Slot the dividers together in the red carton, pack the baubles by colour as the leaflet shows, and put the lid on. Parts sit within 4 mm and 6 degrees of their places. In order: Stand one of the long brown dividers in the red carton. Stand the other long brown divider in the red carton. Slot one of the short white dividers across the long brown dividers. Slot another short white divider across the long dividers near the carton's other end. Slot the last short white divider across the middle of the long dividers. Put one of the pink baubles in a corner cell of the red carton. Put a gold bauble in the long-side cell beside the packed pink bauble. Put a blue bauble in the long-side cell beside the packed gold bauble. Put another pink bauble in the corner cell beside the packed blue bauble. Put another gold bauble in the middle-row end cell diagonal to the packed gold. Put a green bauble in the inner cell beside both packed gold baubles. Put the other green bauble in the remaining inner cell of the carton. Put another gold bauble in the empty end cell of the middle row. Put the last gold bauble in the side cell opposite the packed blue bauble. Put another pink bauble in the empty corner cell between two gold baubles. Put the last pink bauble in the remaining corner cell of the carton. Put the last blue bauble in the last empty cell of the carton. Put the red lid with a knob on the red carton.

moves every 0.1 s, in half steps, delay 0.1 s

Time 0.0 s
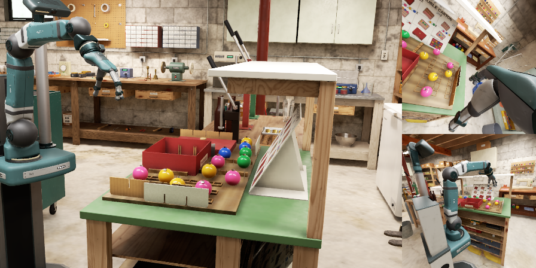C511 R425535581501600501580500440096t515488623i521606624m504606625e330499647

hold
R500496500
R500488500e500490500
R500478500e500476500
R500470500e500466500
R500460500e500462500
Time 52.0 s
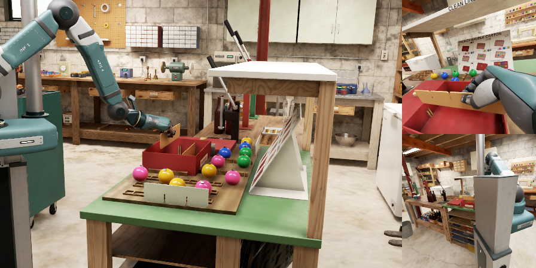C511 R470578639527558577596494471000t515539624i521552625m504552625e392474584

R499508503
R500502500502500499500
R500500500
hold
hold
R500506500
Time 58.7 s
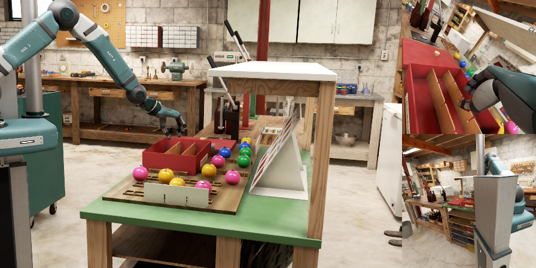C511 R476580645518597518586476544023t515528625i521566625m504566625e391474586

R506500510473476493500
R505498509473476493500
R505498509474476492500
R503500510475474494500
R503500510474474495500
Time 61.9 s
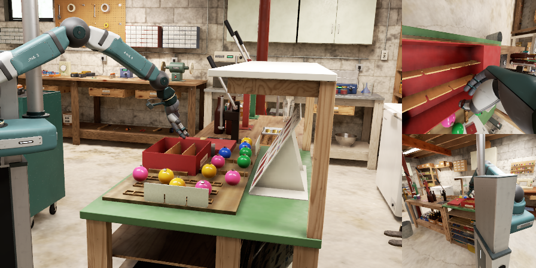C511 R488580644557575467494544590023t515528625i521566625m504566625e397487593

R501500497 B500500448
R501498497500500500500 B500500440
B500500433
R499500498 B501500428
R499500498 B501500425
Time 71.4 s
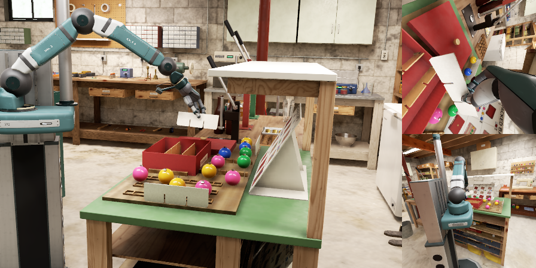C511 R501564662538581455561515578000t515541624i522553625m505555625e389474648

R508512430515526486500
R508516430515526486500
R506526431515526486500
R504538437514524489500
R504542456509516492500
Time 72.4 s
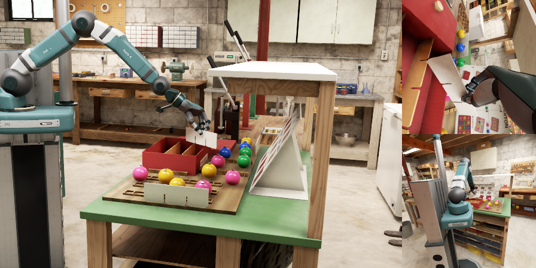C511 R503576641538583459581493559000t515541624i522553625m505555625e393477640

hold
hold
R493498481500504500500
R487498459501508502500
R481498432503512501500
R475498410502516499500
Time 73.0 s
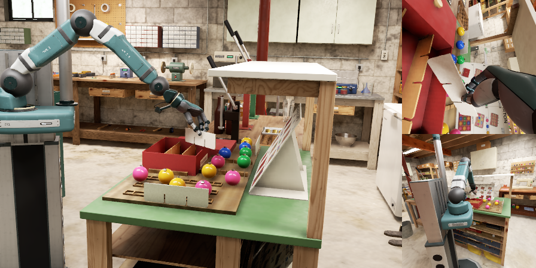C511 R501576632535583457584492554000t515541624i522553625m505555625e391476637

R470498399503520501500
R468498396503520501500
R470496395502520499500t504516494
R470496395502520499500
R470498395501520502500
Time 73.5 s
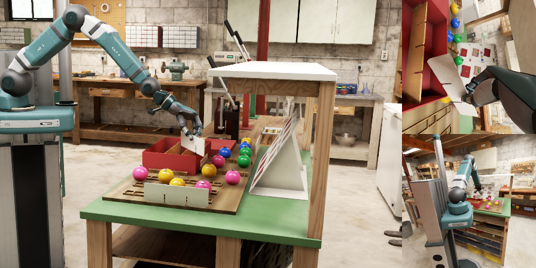C511 R493575607528584454592491539000t515541624i522553625m505555625e388473627

R470498399501520502500
R476498421502516499500
R484498445500510500500
R491498468500506500500
hold
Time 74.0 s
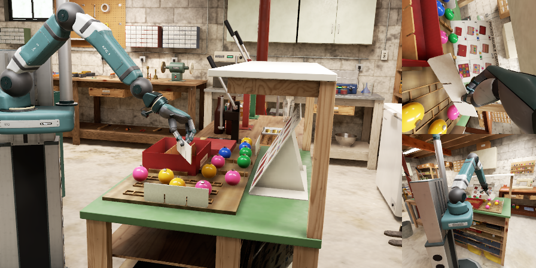C511 R487575587521585452596491526000t515541624i522553625m505555625e386472620

hold
hold
hold
hold
B505500496
B513500489
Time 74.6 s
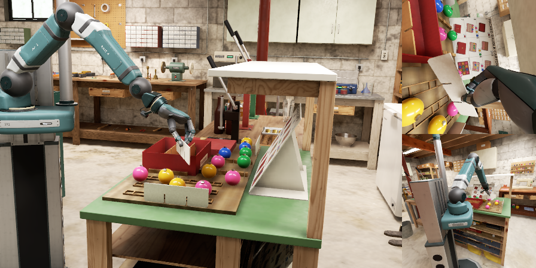C511 R487574585521585452596490525000t515541624i522553625m505555625e386472619

B523500481
B533499474
R498500497 B541499467
R498500497 B548498462
B554498456
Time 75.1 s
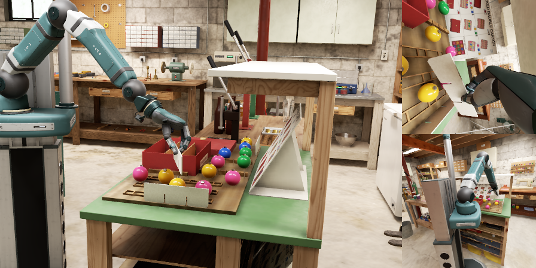C511 R482574548515585450599490514000t515541624i522553625m505555625e385472594

B560498452
B564497448
R499500498 B566497443
B567496444
B568496444
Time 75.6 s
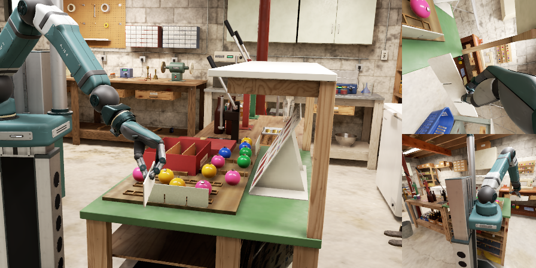C511 R464575483505585448599491493000t515541624i522553625m505555625e378472548

B567497446
B563497449
B559497451
B554497456
B547498462
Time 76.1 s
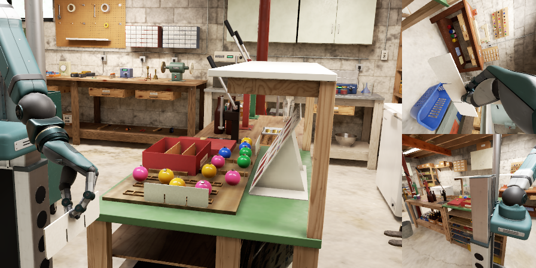C511 R434575425494585448596490474000t515541624i522553625m505555625e363472506

B539498469
B531499475
R499498503 B522499483
R502498503 B513499490
B504499497
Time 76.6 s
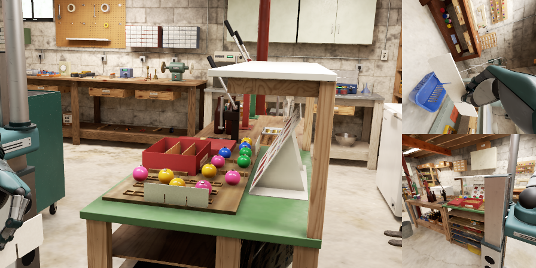C511 R418575402490585449594490466000t515541624i522553625m505555625e354472488

Rt505517493 B500499503
B499499508
B500499515
B500499522
R501500502 B500499529
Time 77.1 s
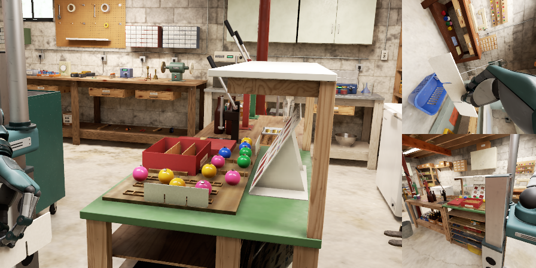C511 R425575407493585448595490471000t516541624i522554625m505555625e356472490

B500499536
B500499541
R500500500 B500499547
B500499552
R501498502 B500499557
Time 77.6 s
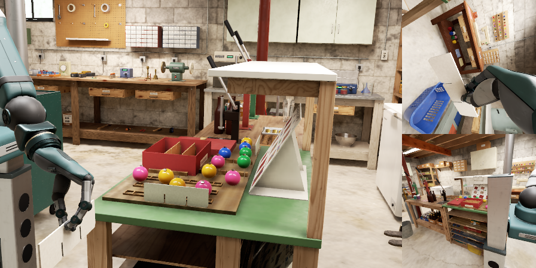C511 R447575427501585448599490487000t516541624i522554625m505555625e366472497

B500499561
R501500502 B501499566
B501499570
B501499574
B500499576
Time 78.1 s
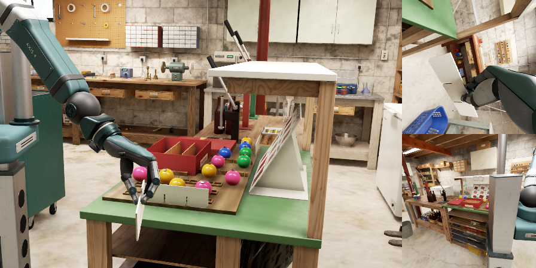C511 R475575463515585450599490513000t516541624i522554625m505555625e378472510

B500499578
B501499580
B501499582
B501499584
R499498503 B501499584
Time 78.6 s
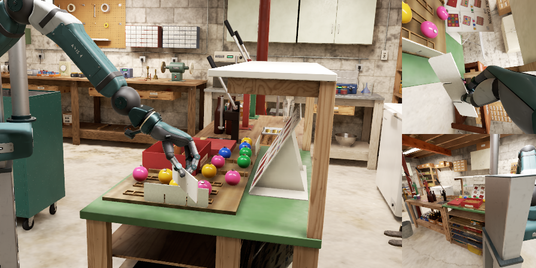C511 R494575515529585457590490542000t516541624i522554625m505555625e388472530

R499498503500498500500 B501499584
B501499584
R500500500500500500500 B501499583
Rt503516494 B501499582
B501499579
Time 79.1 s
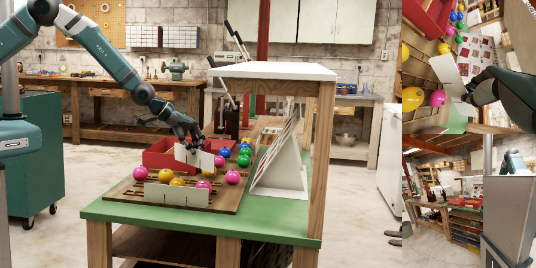C511 R496575572541585468572491569000t516541624i522554625m505555625e391472552

B502499577
B502498574
B501498572
B501498568
R497498499 B501498563
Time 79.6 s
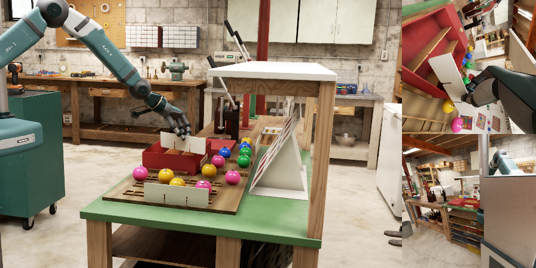C511 R483575620549585481550491586000t516541624i522553625m505555625e387472572

B501498559
B502498554
R500500500 B502498549
B502498545
B501498539
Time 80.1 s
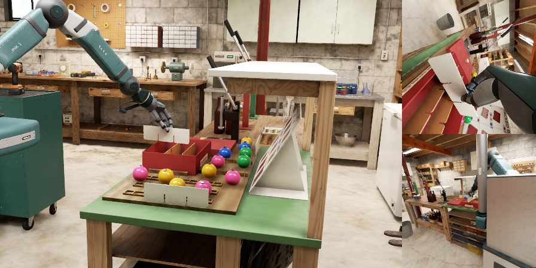C511 R466575651552585491532491594000t516541624i522553625m505555625e382472585

B501498533
B501498526
R502500499 B501498520
B501498515
R501498497 B501498508
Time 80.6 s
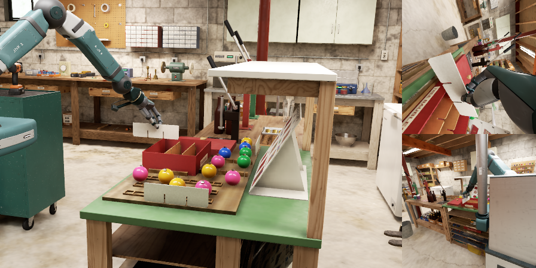C511 R456575664552585496523491597000t516541624i522553625m505555625e379472591

hold
hold
hold
B501500500
B509500500
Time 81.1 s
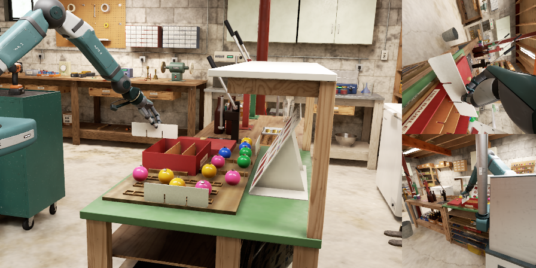C511 R457574664552585496523491597000t516541624i522553625m505555625e379472591

B523500500
B536500505
B542501510
B537501510
B523501509
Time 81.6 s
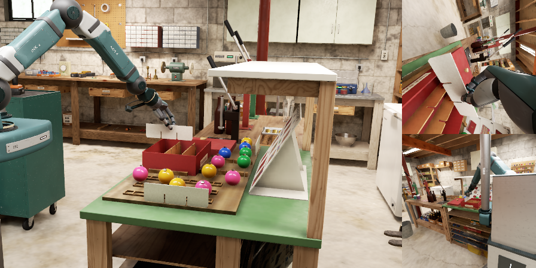C511 R475575659552585495524491597000t516541624i522553625m505555625e396472586

hold
hold
hold
R503500498500500500500
R503500498
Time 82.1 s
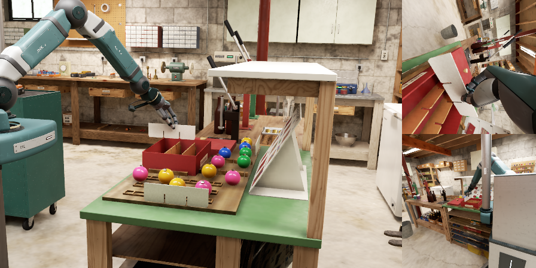C511 R475574661552585496522491597000t516541624i522553625m505555625e397472587

hold
hold
hold
hold
hold
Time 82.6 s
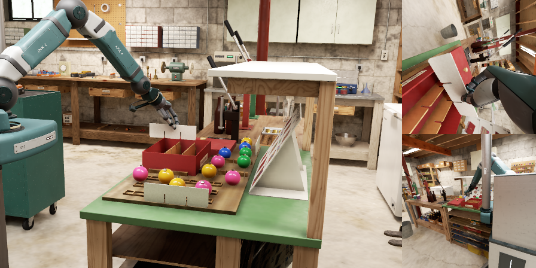C511 R475574660552585496522491597000t516541624i522553625m505555625e397472586

R516496507 B500500500
R531496514498502501500
R544502520
R551508523497502499500
R536516518
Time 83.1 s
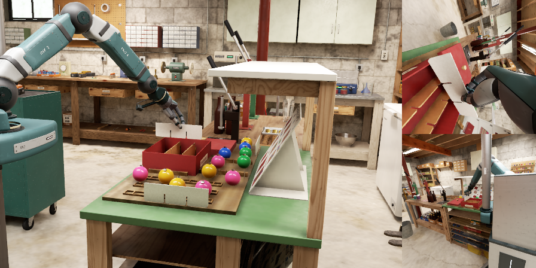C511 R485575665552585494524493597000t516541624i522553625m505555625e402478589

R516522507500500500500
R503516501500500500500
R500504500
hold
hold
hold
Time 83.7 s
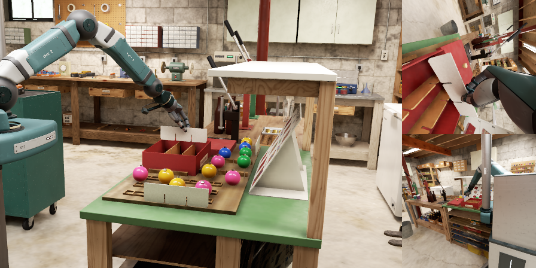C511 R486578665552585494524493597000t516541624i522553625m505555625e404481591

R501508502
R501516502
R501520502
R500518500
hold
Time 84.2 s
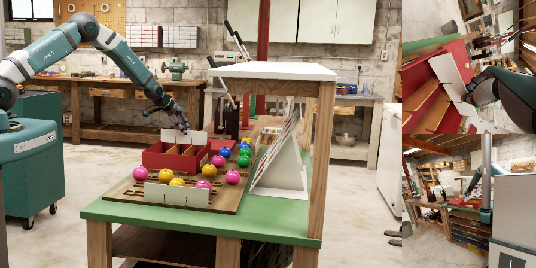C511 R486582666552585494524493597000t516541624i522553625m505555625e405483592

R499502498
hold
hold
R500514500
R500530500
R500538500
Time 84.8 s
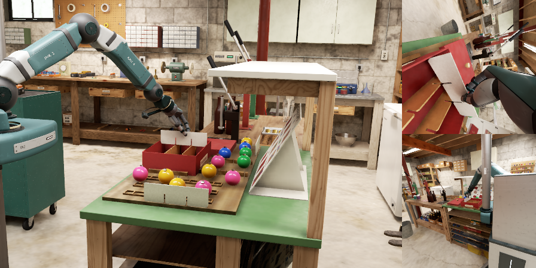C511 R486584666552585494524493597000t516541624i522553625m505555625e406485593

R500538500
R499540498
R500538500
R500532500
R500524500
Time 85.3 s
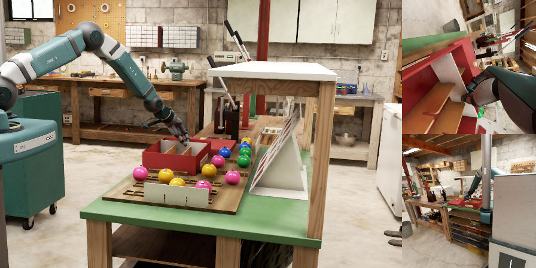C511 R486595666552585494524493597000t516541624i522553625m505555625e409491595

R499514498
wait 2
Rt502508497i499495498m500497498
Rt501500500i500499500m500499500
Rt500498500i500502500m500502500
Rt500496500i500504500m500505500
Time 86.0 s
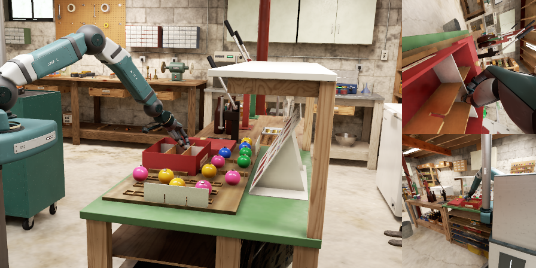C511 R486597665552585494524493597000t515540625i522554626m505555625e409492595

Rt500489500i500511500m500511500
Rt500486499i500514499m500513500
Rt500490500i499510500m500508501
Ri499504500m500503500
hold
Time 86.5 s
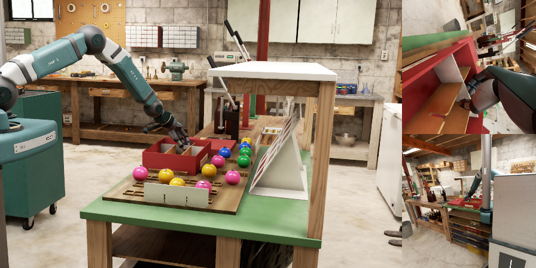C511 R486597665552585494524493597026t515527624i522568625m505568625e409492595

hold
hold
hold
R500490500m499500500
R500474500
R497452502
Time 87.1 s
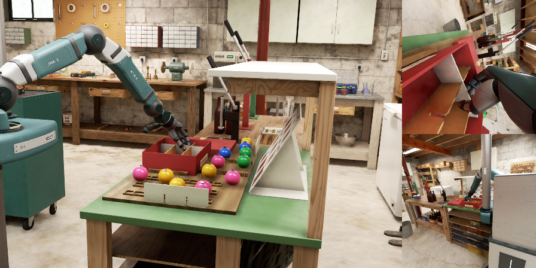C511 R486596666552585494524493597026t515526625i521567625m504567625e408491595

R493428504500498500500
R481420516501494497500
R463432531500488496500
R445458549499484494500
R432482561499480491500
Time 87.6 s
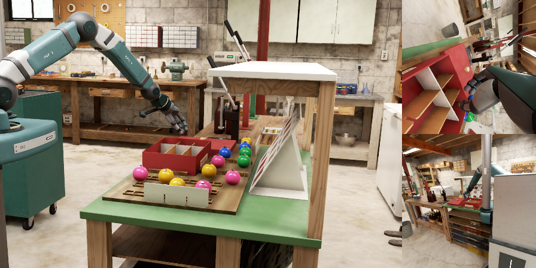C511 R480578671555584497517492598026t515526625i521567625m504567625e401480593

R424496564499478491500
R419500564499478491500
R417502563501478490500
R416502562501478490500
R415502560501478490500
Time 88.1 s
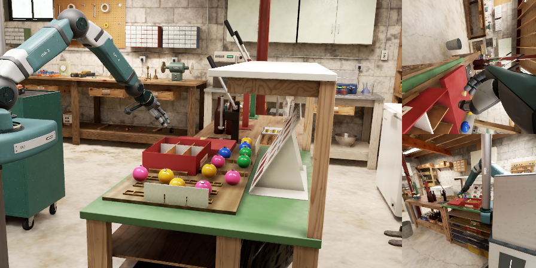C511 R459577688561578509496492600026t515526625i521567625m504567625e392480599

R414502558501478490500
R411502557501478490500
R409502554501478490500
R407500551501478490500
R406500546501478490500
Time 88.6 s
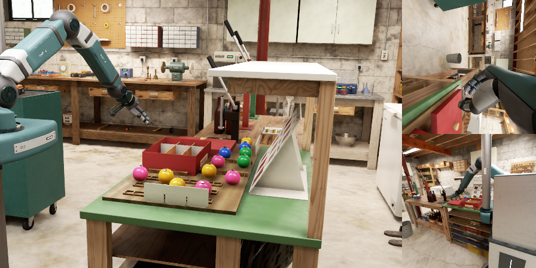C511 R436577704565572523474493596026t515526625i521567625m504567625e383481605

R405500544504478491500
R403502541504478491500
R402502539504478491500
R400502536504478491500
R403506532504478491500
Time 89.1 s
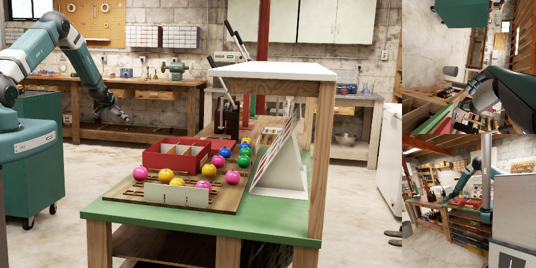C511 R410577716565565539454493589026t515526625i521567625m504567625e373482610

R406512530504480491500
R422520525503484494500
R447524517502490496500
R471520510501494497500
R486508504
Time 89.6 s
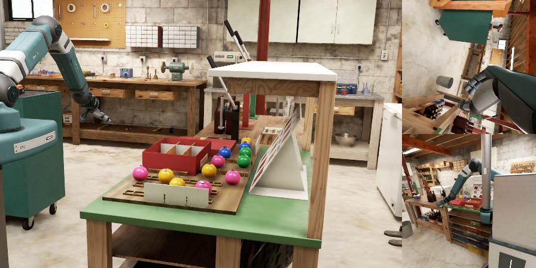C511 R391582722563560549442495581026t515526625i521567625m504567625e366486614

hold
hold
R500500500
B499500498
B497500493
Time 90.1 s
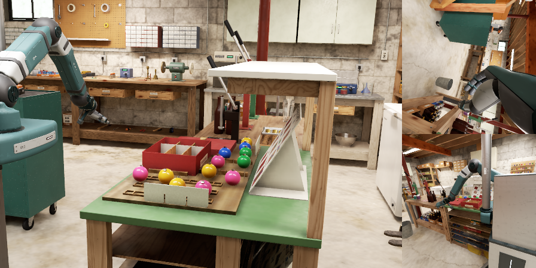C511 R390582723563560550441495581026t515526625i521567625m504567625e366486614

B494500486
B491500478
B487500471
R502500499 B484501464
B481501457
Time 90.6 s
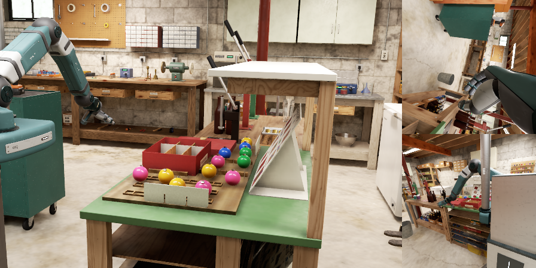C511 R401582719567560544449495586026t515526625i521567625m504567625e367486613

B479501451
B476501446
B473501440
R502498499 B471502435
B470502430
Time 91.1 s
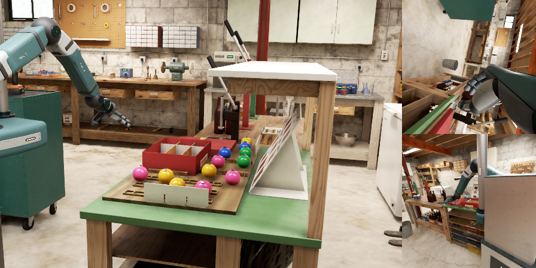C511 R427582704576559526471495596026t515526625i521567625m504567625e367486610

B468502427
B466502424
B465503421
B465503419
B464503419
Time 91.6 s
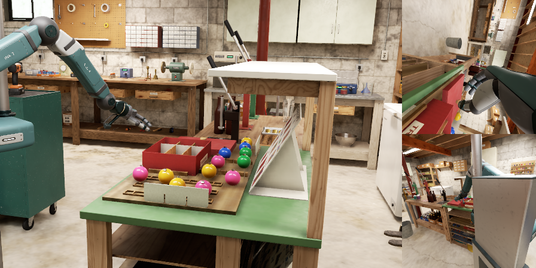C511 R449582680580559505498495600026t515526625i521567625m504567625e367486605

B464503419
B464503418
B464503420
R501500497 B464503421
B466503423
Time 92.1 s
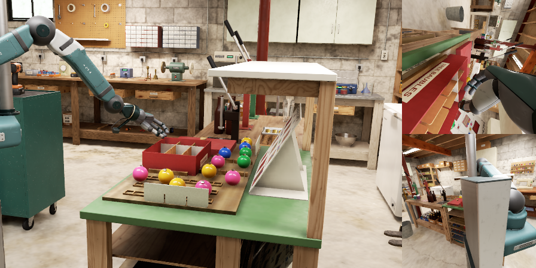C511 R467582647578560480529495596026t515526625i521567625m504567625e366486601

B467503426
B468503429
B470502434
B472502439
R500500500 B475502443
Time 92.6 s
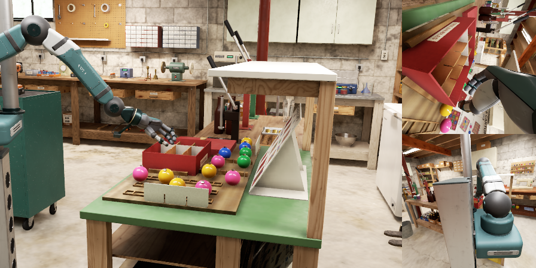C511 R473582615570559460553495585026t515526625i521567625m504567625e363486598

B477502447
R500500500 B480502454
B482501461
R500500500 B485501468
B489501473
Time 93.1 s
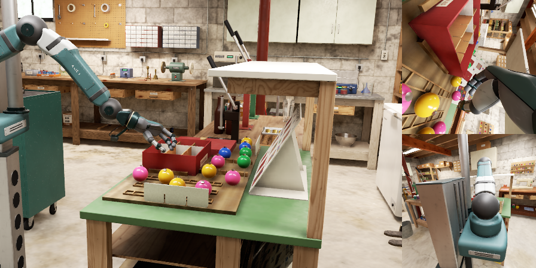C511 R472582594561559448567495574026t515526625i521567625m504567625e361486596

R500500500 B492501479
B495501487
R499500503
B504501500
B512501503
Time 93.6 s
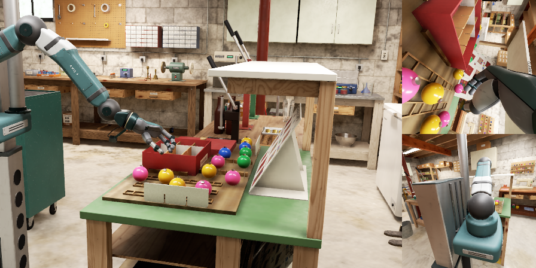C511 R472582592560559447569495573026t515526625i521567625m504567625e361486596

B521501506
B529501507
B537501509
B543501512
B550501516
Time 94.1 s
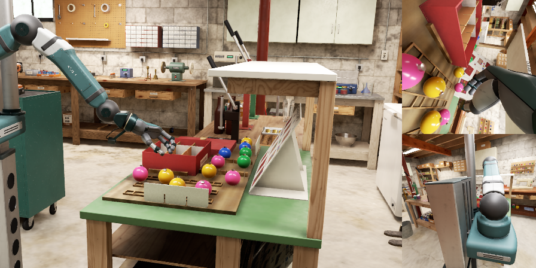C511 R473582585563560450565495576026t515526625i521567625m504567625e362486583

B556501519
B560501522
R500500500 B564501524
R499500503 B567501526
B568501528
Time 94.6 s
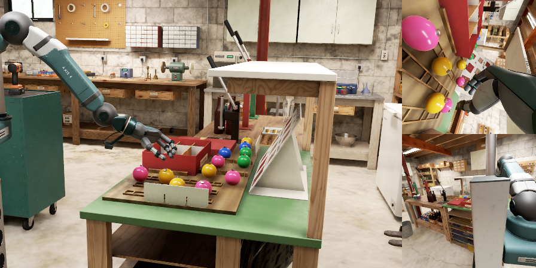C511 R475582569568560457557495582026t515526625i521567625m504567625e365486556

B569501529
B569501529
B568501530
B566501529
B562501528
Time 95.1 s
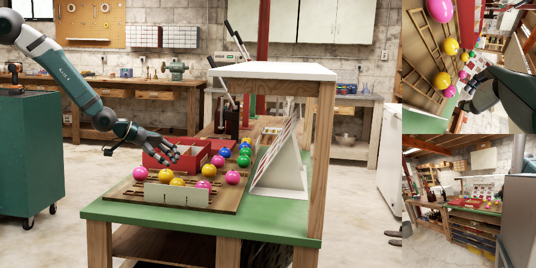C511 R479582553572560465547495588026t515526625i521567625m504567625e371486528

B558501527
B553501524
B546501521
B539500518
R500498500 B532500514
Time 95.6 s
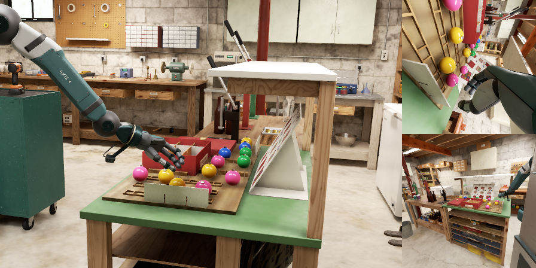C511 R484582542575560471539495592026t515526625i521567625m504567625e378486507

B525500512
R498500501 B516500509
B507500504
hold
hold
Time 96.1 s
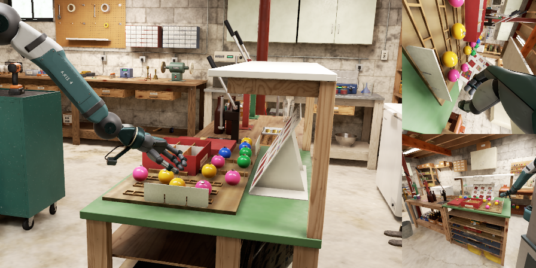C511 R485582538576560473537495593026t515526625i521567625m504567625e380486502

hold
hold
R503518505499498498500 B500500500
R505540509498498497500
R505562509500498496500
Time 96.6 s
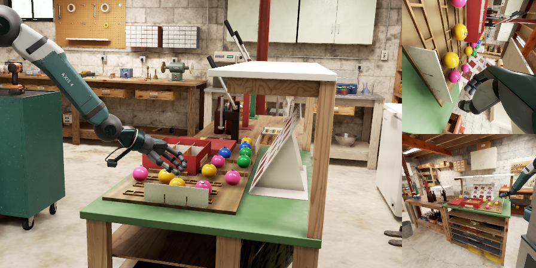C511 R486587539576559473536495593026t515526625i521567625m504567625e382489503

R504570507
R500560504499498498500
R499542503
R498522501
hold
